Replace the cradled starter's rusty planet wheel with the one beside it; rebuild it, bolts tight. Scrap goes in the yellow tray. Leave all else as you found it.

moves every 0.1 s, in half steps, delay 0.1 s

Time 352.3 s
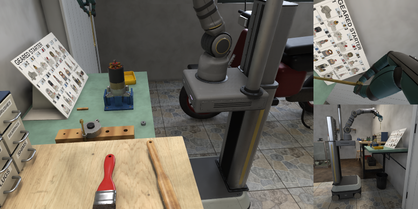C532 R433539484502588548400500504001t513528605i513547605m505537557e533513480

R516504373500484500500
R517504373500484500500
R516506373500484500500
R517510373500482500500
R517518375500482500500
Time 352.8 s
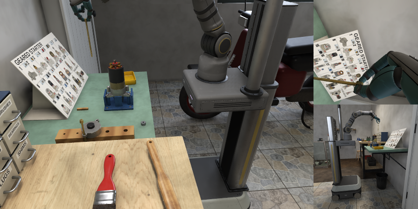C532 R436540454496588548400500491001t513528605i513547605m505537557e533515472

R519530379500482500500
R520550388500484502500t499505499
R520570400500488504500
R521588414499490506500
R521598426501490506500
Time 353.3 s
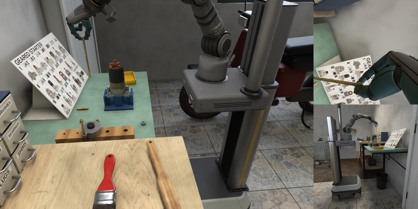C532 R441551428489587548402499479002t512528605i514547605m505537557e532519463

R520602438501490506500
R518598450500492504500
R512586465498494502500
R506576481
R503564492500498500500
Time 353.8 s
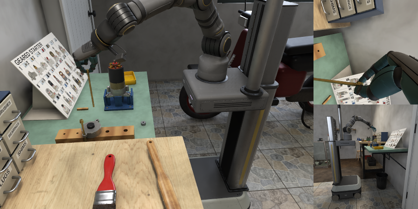C532 R444573415483586547404495473001t512528605i514547605m505537557e533521457

R500554498
R500534502
hold
R500502502t502506498
hold
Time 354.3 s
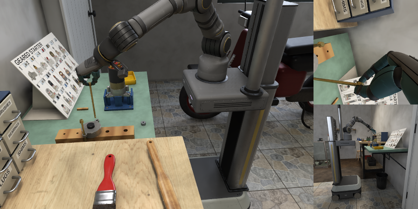C532 R444582414482586547404495473001t512528605i514547605m505537557e533523455

hold
R500504504502500500500
R502508504504500500500
R502510504
R500510502504500500500t500505499i501495499
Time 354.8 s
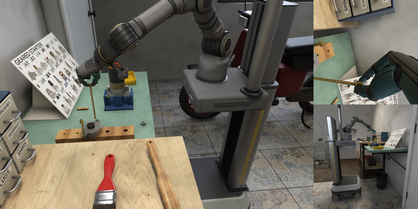C532 R445583414482585549404495473001t513528605i513547605m505537557e533524454

R500510502
R500510502
hold
hold
hold
